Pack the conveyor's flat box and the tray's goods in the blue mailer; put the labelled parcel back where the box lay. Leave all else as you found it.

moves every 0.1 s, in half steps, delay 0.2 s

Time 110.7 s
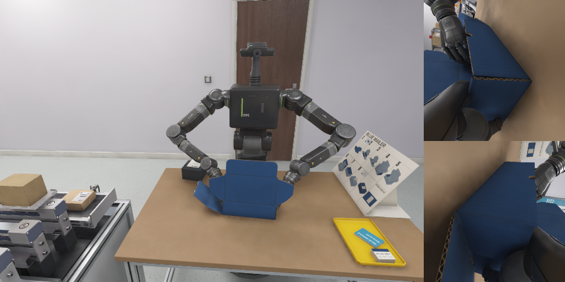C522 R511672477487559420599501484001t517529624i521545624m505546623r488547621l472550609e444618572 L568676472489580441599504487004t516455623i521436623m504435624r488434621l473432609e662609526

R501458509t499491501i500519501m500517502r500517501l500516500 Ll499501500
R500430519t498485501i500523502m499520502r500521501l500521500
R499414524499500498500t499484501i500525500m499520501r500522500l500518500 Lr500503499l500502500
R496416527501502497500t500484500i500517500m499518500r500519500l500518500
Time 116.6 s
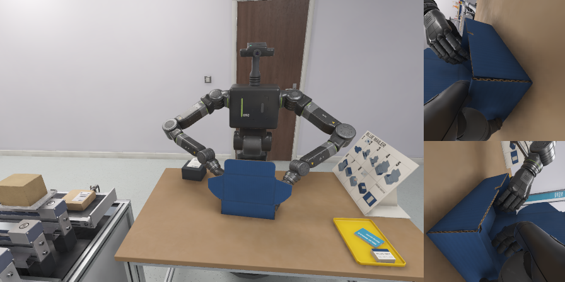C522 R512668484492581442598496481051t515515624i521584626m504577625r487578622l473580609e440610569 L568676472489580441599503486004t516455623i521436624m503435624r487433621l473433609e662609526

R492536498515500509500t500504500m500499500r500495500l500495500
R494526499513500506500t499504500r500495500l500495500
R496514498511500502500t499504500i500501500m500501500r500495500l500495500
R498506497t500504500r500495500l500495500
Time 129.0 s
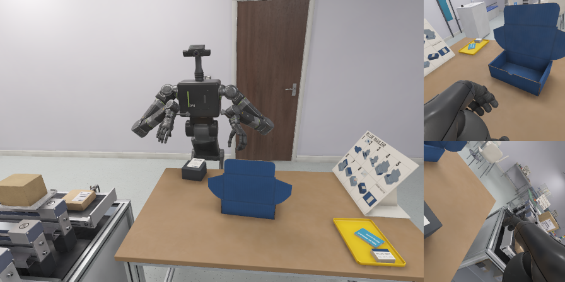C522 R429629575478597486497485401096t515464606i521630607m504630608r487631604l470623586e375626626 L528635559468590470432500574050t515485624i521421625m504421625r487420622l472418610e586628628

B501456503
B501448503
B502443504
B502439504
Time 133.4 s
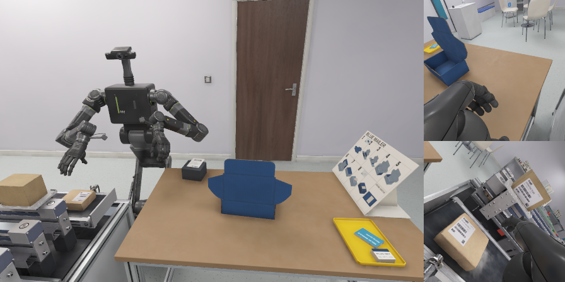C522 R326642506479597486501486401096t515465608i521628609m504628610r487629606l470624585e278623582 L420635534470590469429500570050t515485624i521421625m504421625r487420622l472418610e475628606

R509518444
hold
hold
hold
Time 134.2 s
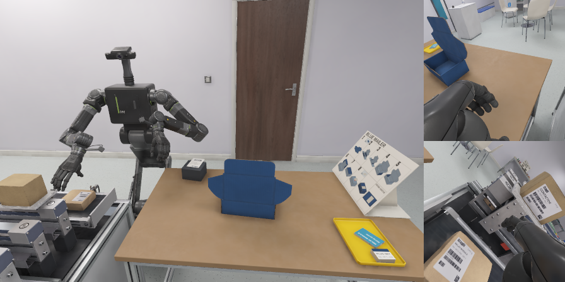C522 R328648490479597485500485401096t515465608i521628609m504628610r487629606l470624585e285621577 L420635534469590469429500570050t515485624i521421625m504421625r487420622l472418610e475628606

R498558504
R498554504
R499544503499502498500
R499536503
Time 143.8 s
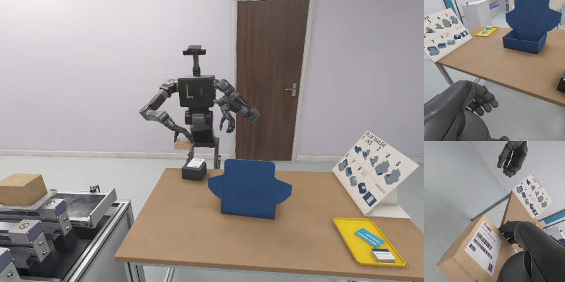C522 R448649616514597478599485497096t515489623i521614619m505608625r488608622l472604603e373614686 L518635634468590470433500574050t515485624i521421625m504421625r487420622l472418610e577628702

B499520498
B499529497
B498537497
B497545497
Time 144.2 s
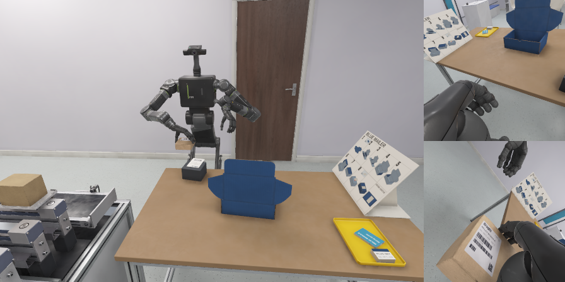C522 R452650615515596478599484496096t515489623i521614619m505608625r488608622l472604603e381614686 L522635633468590471433501575050t515485624i521421625m504421625r487420622l472418610e585628701

B497550496
B497555495
B496558495
B496560495
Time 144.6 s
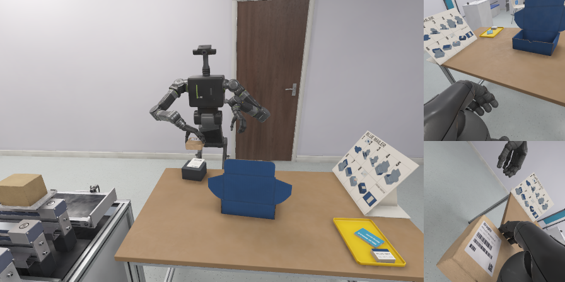C522 R472650613514597478599485495096t515489623i521614619m505608625r488608622l472604603e402614685 L542635631467590471434500575050t515485624i521421625m504421625r487420622l472418610e606628698

B497560496
B497558496
B496555495
B497552495
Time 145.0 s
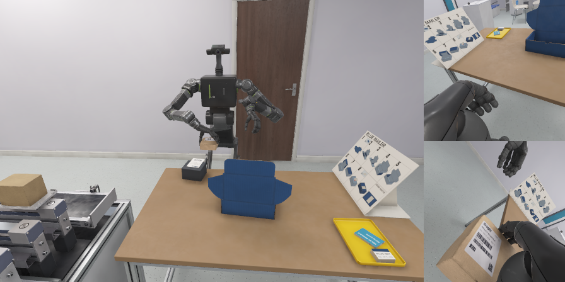C522 R494650611514597478599485494096t515489623i521614619m505608625r488608622l472604603e421614684 L564635628467590471435500576050t515485624i521421625m504421625r487420622l472418610e625628694

B497545496
B498539497
B498531498
B499522499
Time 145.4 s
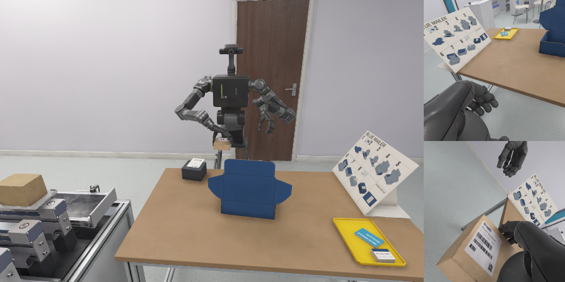C522 R515650609513597478599485493096t515489623i521614619m505608625r488608622l472604603e443614683 L586635624466590472436500577050t515485624i521421625m504421625r487420622l472418610e647628690

B499513499
B500505499
B505502500
B512504500
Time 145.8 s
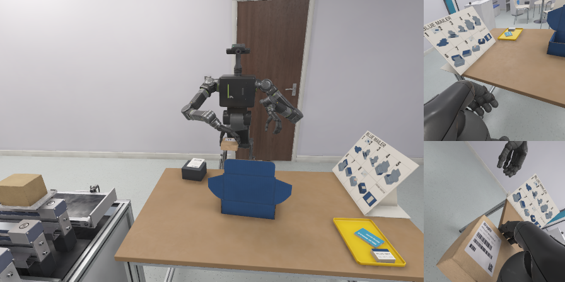C522 R525650607513597478599485492096t515489623i521614619m505608625r488608622l472604603e453614682 L596635623466590472437500577050t515485624i521421625m504421625r487420622l472418610e657628688

B520507499
B528511499
B535514499
B541516499
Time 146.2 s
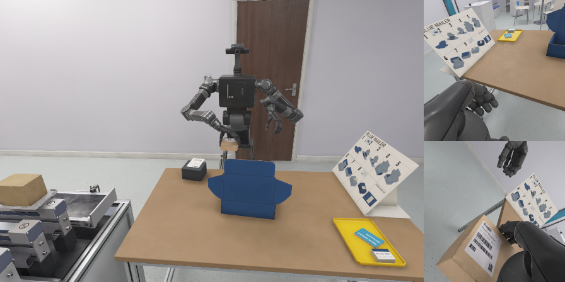C522 R525649602513596477598485492096t515489623i521614619m505608625r488608622l472604603e454614673 L596634617467590472437501577050t515485624i521421625m504421625r487420622l472418610e659628680

B548517499
B552519499
B555521499
B559522499
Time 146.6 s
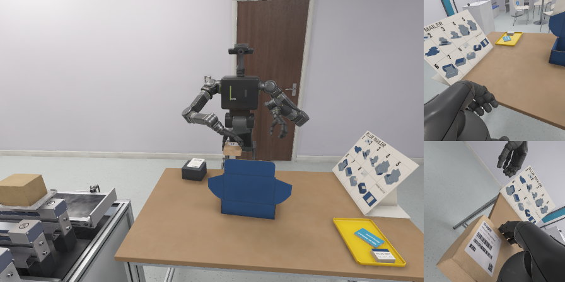C522 R528649581513597477598485492096t515489623i521614619m505608625r488608622l472604603e458614652 L599635596466590472437500578050t515485624i521421625m504421625r487420622l472418610e662628658

B561523498
B562524498
B563524499
B563523499
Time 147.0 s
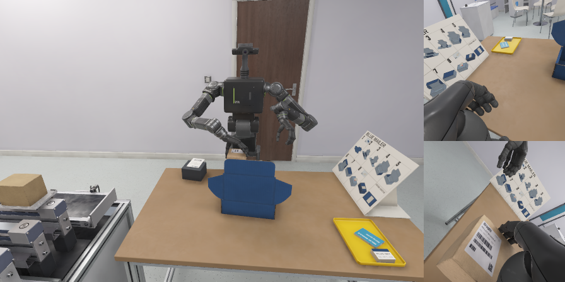C522 R532650553513597477598485491096t515489623i521614619m505608625r488608622l472604603e462614625 L603635568466590472437500578050t515485624i521421625m504421625r487420622l472418610e667628629

B560523498
B557522498
B555521499
B550519499
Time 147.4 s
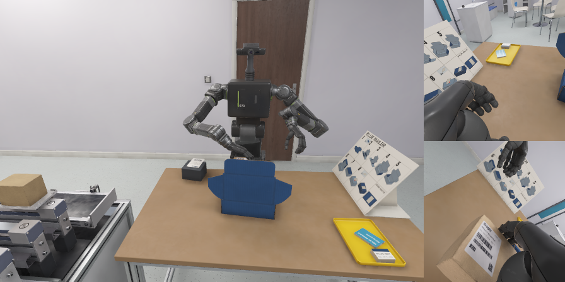C522 R536650528513597478598485491096t515489623i521614619m505608625r488608622l472604603e465614603 L607635542466590473438500578050t515485624i521421625m504421625r487420622l472418610e670628607

B545517499
Rt496510501i500488504 B539514499
B532512499
B526510499
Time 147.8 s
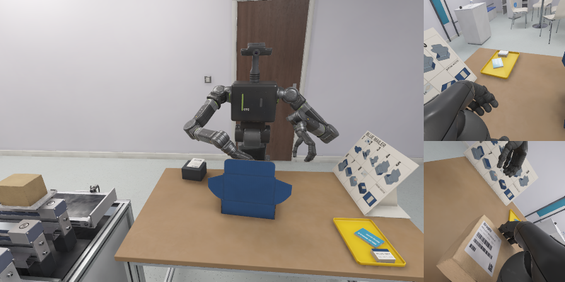C522 R539650504513597477598485490096t515489623i521614619m505608625r488608622l472604603e469614580 L610635518466590473438500578050t515485624i521421625m504421625r487420622l472418610e673628583

B518507500
B510504500
hold
hold
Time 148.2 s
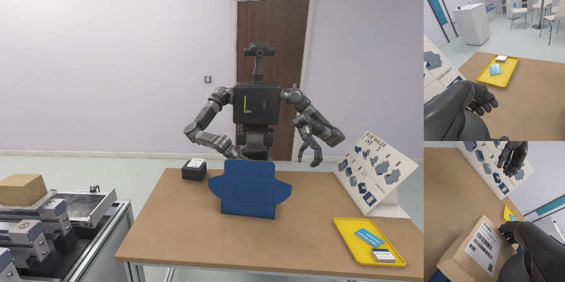C522 R541650491513597478598485490096t515489623i521613619m505608625r488608622l472604603e470614567 L612635505466590473438500578050t515485624i521421625m504421625r487420622l472418610e675628570

hold
hold
hold
hold
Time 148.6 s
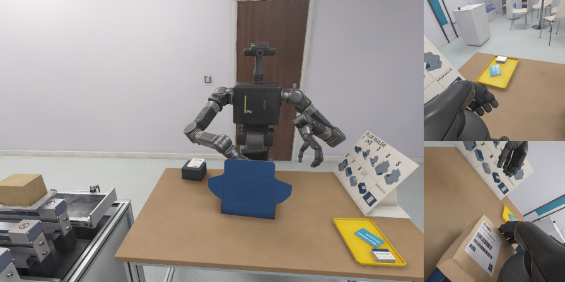C522 R541649492513597477598485490096t515489623i521613619m505608625r488608622l472604603e471614567 L612635506466590473438500578050t515485624i521421625m504421625r487420622l472418610e675628570

hold
hold
R487500480
R475504457
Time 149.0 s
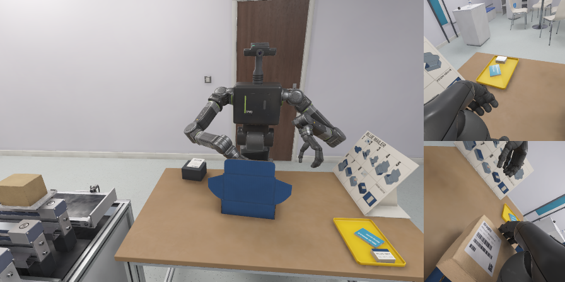C522 R541650491513597477598485490096t515489623i521613619m505608625r488608622l472604603e471614567 L612635505466590473438500578050t515485624i521421625m504421625r487420622l472418610e675628570

R475514457
R483524470500498500500
R491534487
R496542498
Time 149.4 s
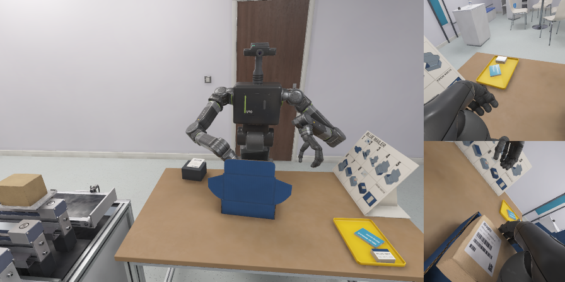C522 R537653483513597478598485490096t515489623i521613619m505608625r488608622l472604603e476613563 L612635505466590473438500578050t515485624i521421625m504421625r487420622l472418610e675628570

R498554504
R499562503
R498558501
R498548501
